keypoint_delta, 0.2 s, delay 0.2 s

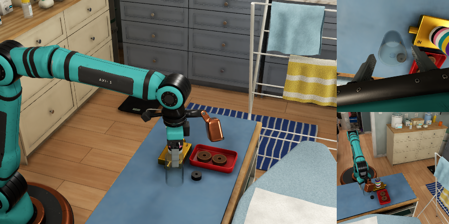R 8 814 1053, 0 100 0, -4 0 100, 78. Camera 937, -1 53 85, 100 1 0

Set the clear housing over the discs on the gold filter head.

R500520500500499499500499499
